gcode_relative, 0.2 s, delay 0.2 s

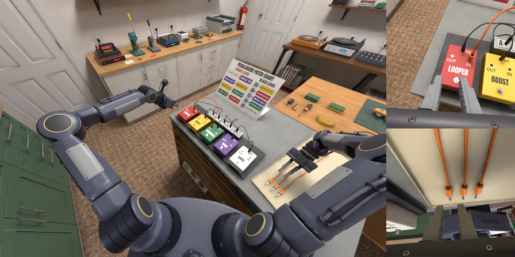R 340 -396 72, -42 55 -72, -80 -60 0, 20. L 652 195 180, 60 -38 -71, -54 -84 0, 25. Base. Camera 50 8 688, 64 8 -77, 12 -99 0

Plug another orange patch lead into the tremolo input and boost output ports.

T1 G91 G1 X-0.5 Y0.5 Z-0.2
